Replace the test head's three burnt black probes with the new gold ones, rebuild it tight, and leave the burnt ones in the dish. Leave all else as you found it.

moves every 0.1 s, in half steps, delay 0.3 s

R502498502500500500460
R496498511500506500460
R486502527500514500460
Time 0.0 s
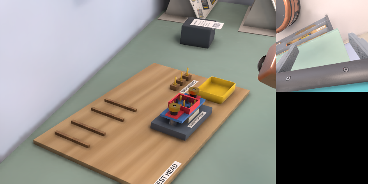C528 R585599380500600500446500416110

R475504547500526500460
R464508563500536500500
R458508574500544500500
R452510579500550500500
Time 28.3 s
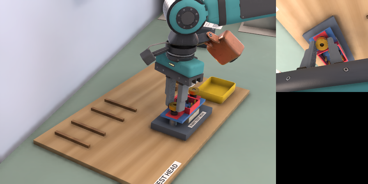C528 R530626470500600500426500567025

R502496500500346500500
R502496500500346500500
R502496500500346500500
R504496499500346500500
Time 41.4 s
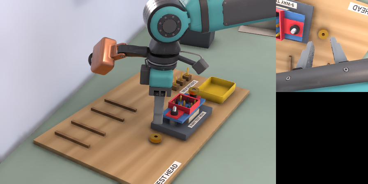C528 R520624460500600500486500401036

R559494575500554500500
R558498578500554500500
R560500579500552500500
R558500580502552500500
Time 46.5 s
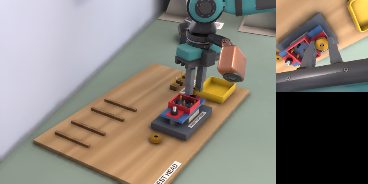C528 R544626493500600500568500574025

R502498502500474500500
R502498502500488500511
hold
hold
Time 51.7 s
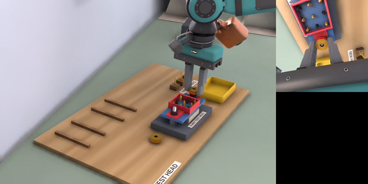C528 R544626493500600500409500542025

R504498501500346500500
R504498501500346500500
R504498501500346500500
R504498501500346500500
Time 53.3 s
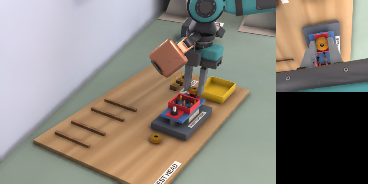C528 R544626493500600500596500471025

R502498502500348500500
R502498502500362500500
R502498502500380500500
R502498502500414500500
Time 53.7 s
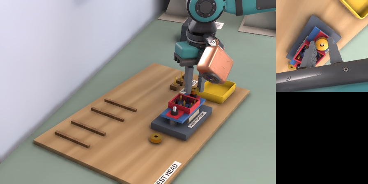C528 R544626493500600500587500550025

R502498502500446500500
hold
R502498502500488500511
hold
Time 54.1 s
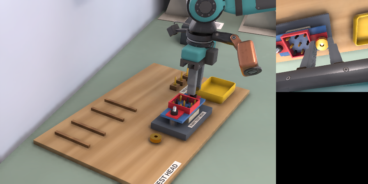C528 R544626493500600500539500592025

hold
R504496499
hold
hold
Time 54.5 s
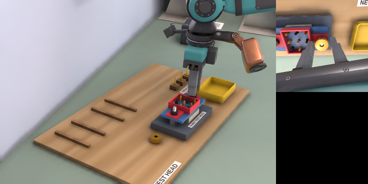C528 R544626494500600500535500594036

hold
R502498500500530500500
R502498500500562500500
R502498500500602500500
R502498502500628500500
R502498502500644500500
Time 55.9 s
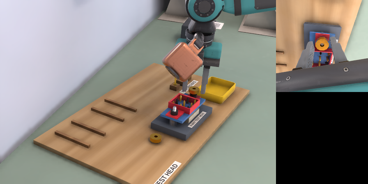C528 R544626493500600500591500458036

R502498500500654500500
R502496500502654500500
R502496500502654500500
R502496500502656500500
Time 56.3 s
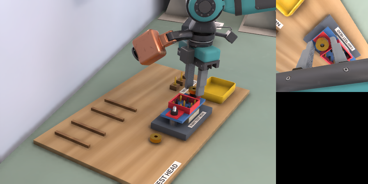C528 R544626494500600499531499405036

R502498500502656500500
R502498500502656500500
R502498500502656500500
R502498500500656500500
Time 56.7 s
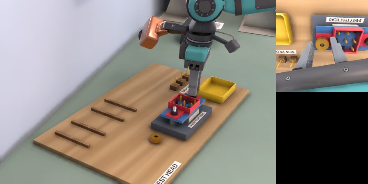C528 R544626494500600499451500413036

R502498502500656500500
R502498502500654500500
R502496502500654498500
R502496500500654498500
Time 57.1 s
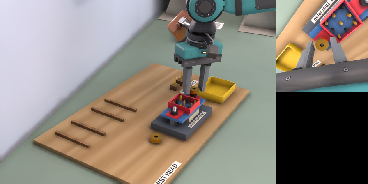C528 R544626493500600500403500477036

R502496500500652498500
R504498499500640498500
R504498499500620500500
R502498500500582500500
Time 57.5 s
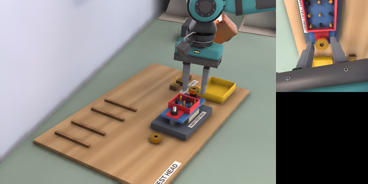C528 R544626494500600500417500555036

hold
hold
R502498502500506500464
hold
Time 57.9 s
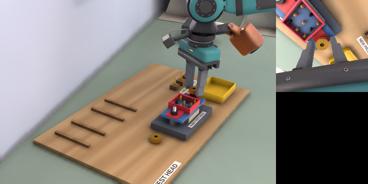C528 R544626493500600500456500590036

R504498501500500500500
hold
R504498501500494500500
R504498501500470500500
R504498501500438500500
R504498501500402500500
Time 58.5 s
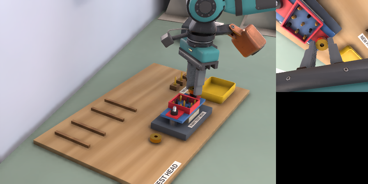C528 R544626493500600500458500591025

R504498501500374500500
R504498501500356500500
R504498501500348500500
R504498501500346500500
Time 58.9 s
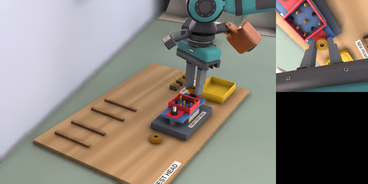C528 R544626493500600500432500573025

R502498502500344500500
R502498502500344500500
R502498502500344500500
R502498502500344500500
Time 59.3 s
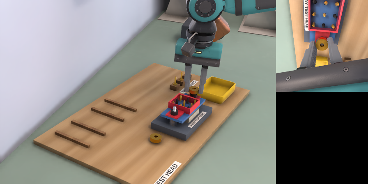C528 R544626493500600500400500503025

R502498502500344500500
R502498502500344500500
R502498502500344500500
R502498502498344500500
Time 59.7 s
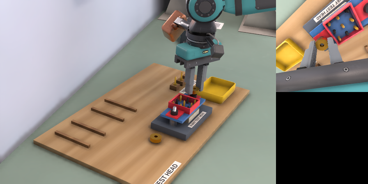C528 R544626493500600500430500429025

R502498502498346500500
R502498502498346500500
R502498502498346500500
R502498502498344500500
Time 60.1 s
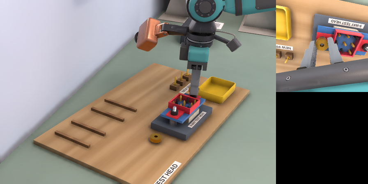C528 R544626493500600500505500400025

R502498502498344500500
R502498500498344500500
R502498500498346500500
R502498500500346500500
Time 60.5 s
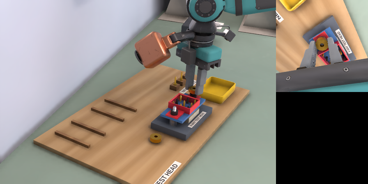C528 R544626493500600500576500435025

R502498500500346500500
R504498501500346500500
R504498501500348500500
R504498501500362500500
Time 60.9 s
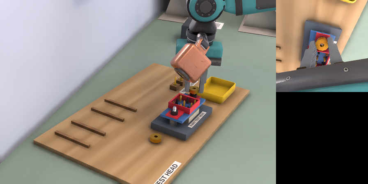C528 R544626493500600500599500511025

R504498501500380500500
R504498501500414500500
R504498499500446498500
hold
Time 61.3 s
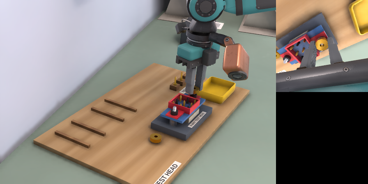C528 R544626493499600500556500583025

R504498501500488500511
hold
hold
R502496500
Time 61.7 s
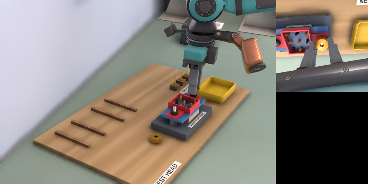C528 R544626493500600500536500593026

hold
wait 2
R502498500500530500500
R502498502500562500500
R502498502500602500500
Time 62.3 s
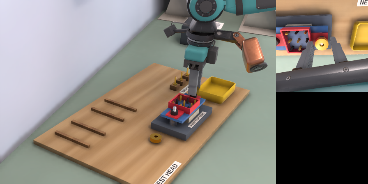C528 R544626493500600500535500594036

R502498502500628500500
R502498500500644500500
R502498500500652500500
R502496500500654500500
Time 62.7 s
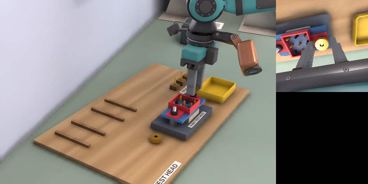C528 R544626494500600500563500578036

R502496502500656500500
R502496502500656502500
R504498501500656502500
R504498499500656502500
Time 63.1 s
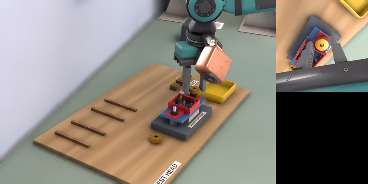C528 R544626493501600500600499509036

R504498499500654502500
R502498500500654500500
R502498500500654500500
R502498500500656500500
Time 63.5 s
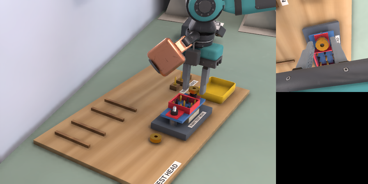C528 R544626494500600500567500425036

R502496500502656500500
R502496500502656500500
R502496500502656500500
R502498500502656500500
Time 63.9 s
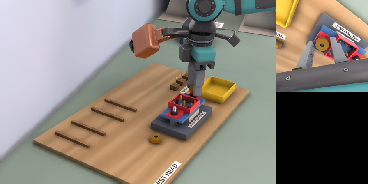C528 R544626493500600499501499400036

R502498502502656500500
R502498502502654500500
R502498502500654500500
R502498500500656500500
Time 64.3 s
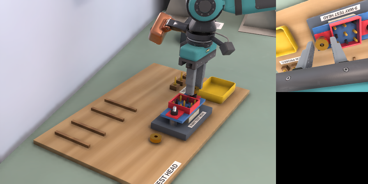C528 R544626493500600500427500432036

R502498500500656500500
R502496500500656498500
R502496500500652498500
R502496500500640498500
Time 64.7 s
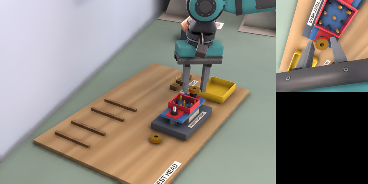C528 R544626494500600500400500508036

R502498502500618500500
R504498501500580500500
R504498501500544500500
hold
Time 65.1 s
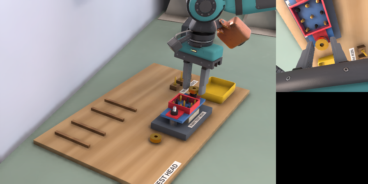C528 R544626493500600500435500576036

R502498500500506500464
hold
hold
hold
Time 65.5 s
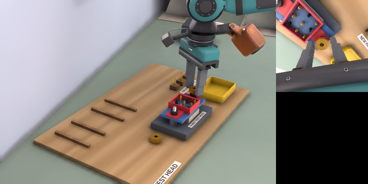C528 R544626494500600500458500591034

R502498500500494500500
R502498500500470500500
R502498500500438500500
R502498500500402500500
R502498500500376500500
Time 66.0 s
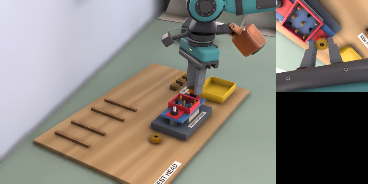C528 R544626494500600500457500590025

R502498500500358500500
R502498500500350500500
R502498500500346500500
R502498500500346500500
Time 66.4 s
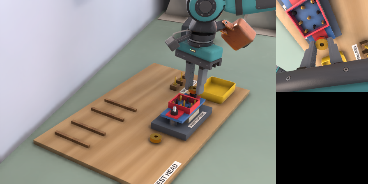C528 R544626494500600500419500559025

R504498499500346500500
R504498499500346500500
R504498499500346500500
R504498499500346500500
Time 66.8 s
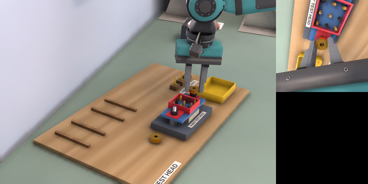C528 R544626494500600500402500482025

R504498499500346500500
R504498499500346500500
R504498499500346500500
R504498501500346500500
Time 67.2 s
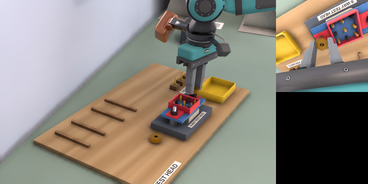C528 R544626494500600500446500416025

R504498501500346500500
R504498501500346500500
R504498501500346500500
R504498501500346500500
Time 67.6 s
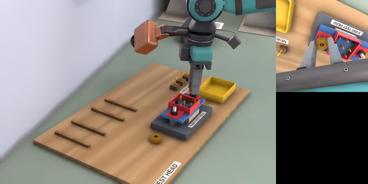C528 R544626493500600500525500403025

R504498501500346500500
R504498501500346500500
R504498501500346500500
R504498501500346500500
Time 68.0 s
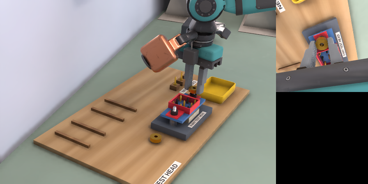C528 R544626493500600500588500452025

R502498502500346500500
R502498502500348500500
R502498502500360500500
R502498502500380500500
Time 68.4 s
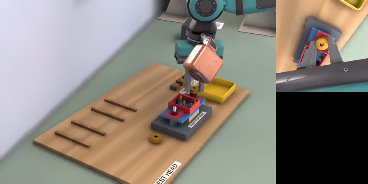C528 R544626493500600500595500531025

R502498502500414500500
R502498502500446500500
hold
R502498502500488500511
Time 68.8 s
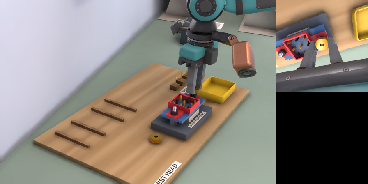C528 R544626493500600500550500586025

hold
hold
hold
R502496500
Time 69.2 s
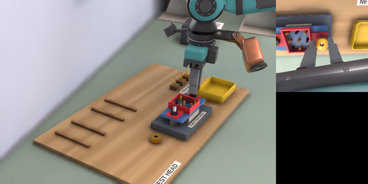C528 R544626493500600500535500594036

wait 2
R502498500500530500500
R502498500500562500500
R502498502500602500500
R502498502500628500500
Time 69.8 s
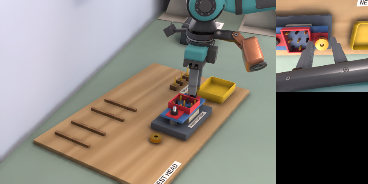C528 R544626493500600500540500592036

R502496502500644500500
R504496499500652500500
R504496499500654500500
R504498499500656500500
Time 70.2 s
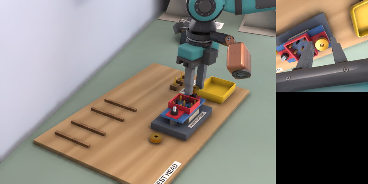C528 R544626494500600500582500557036

R502498502500656502500
R502498502500656502500
R502498500500656502500
R502498500500654500500
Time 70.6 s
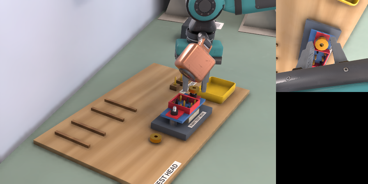C528 R544626493501600500598499478036

R502498500500654500500
R502498500500654500500
R502496500502656500500
R504496499502656500500
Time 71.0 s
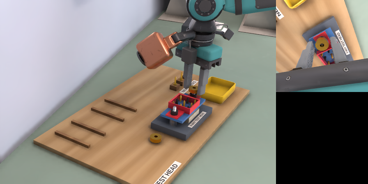C528 R544626493500600499550499413036

R502496502502656500500
R502498502502656500500
R502498502502656500500
R502498500502656500500
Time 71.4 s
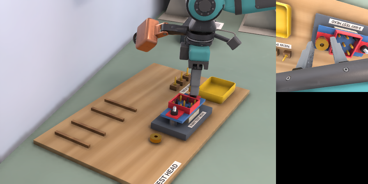C528 R544626493500600499470500405036

R502498500502656500500
R502498500500654500500
R502498500500654500500
R502496500500654500500
